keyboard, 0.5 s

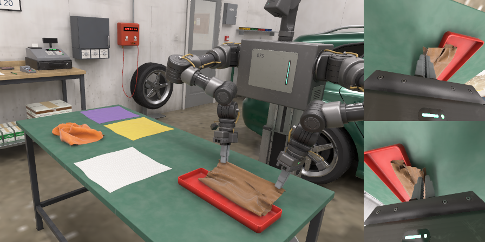R 203 511 1068, -1 96 -28, 71 21 67, 6. L 374 513 889, -28 96 0, -71 -21 -67, 2. Base. Camera 1389, 2 31 95, 100 -5 0

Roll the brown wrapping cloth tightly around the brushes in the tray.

R> a2 r25 s1 k4 q1 l1 x1 L> a1 r25 s2 i1 e1 j3 z3
